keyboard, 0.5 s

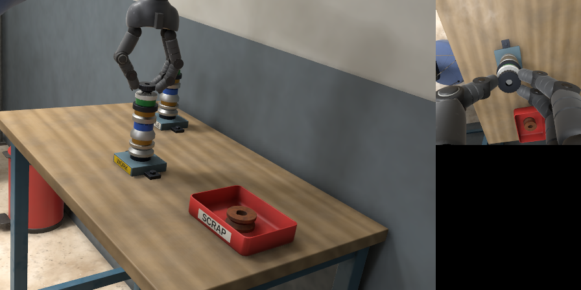R -115 294 1130, 0 100 0, 92 0 38, 30, tips 0 -28 176, 15 25 177, -15 25 178. Camera 497, 5 35 94, 99 -14 0

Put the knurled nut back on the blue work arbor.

> f1 w1 q18 z9 thumb 0 -16 4 index 0 12 2 middle 0 12 2
